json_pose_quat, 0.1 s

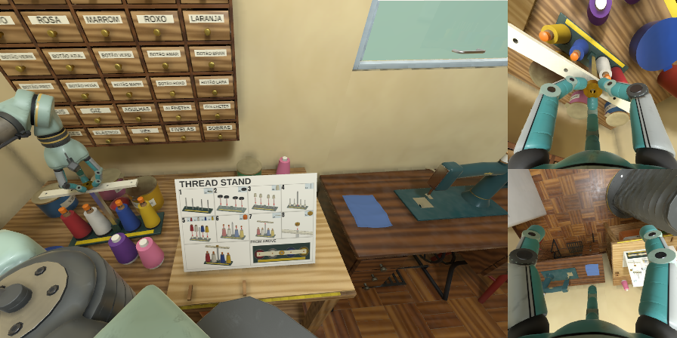R 336 -336 1405, 0 0 -100, 0 100 0, 142, tips 0 -82 147, 71 41 147, -71 41 147. L 186 724 1085, 0 -2 -100, -94 -35 1, 22, tips 0 18 146, 16 -9 146, -18 -10 146. Base. Camera 93 50 1532, 63 43 -65, 57 -82 0
{"right": {"position": [0.336, -0.336, 1.405], "rotation": [0.002, 0.000, -1.000, 0.001], "gripper": 0.142, "thumb": [0.000, -0.082, 0.147], "index": [0.071, 0.041, 0.147], "middle": [-0.071, 0.041, 0.147]}, "left": {"position": [0.186, 0.724, 1.085], "rotation": [0.009, 0.822, -0.569, 0.003], "gripper": 0.022, "thumb": [0.000, 0.018, 0.146], "index": [0.016, -0.009, 0.146], "middle": [-0.018, -0.010, 0.146]}, "base": [0.000, 0.000, 0.000]}

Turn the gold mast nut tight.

{"right": {"rotation": [0.001, 0.000, -1.000, 0.000]}, "left": {"position": [0.186, 0.725, 1.085], "rotation": [0.006, 0.802, -0.598, 0.005], "gripper": 0.006, "thumb": [0.000, -0.009, 0.129], "index": [-0.017, 0.010, 0.119], "middle": [0.015, 0.009, 0.120]}}
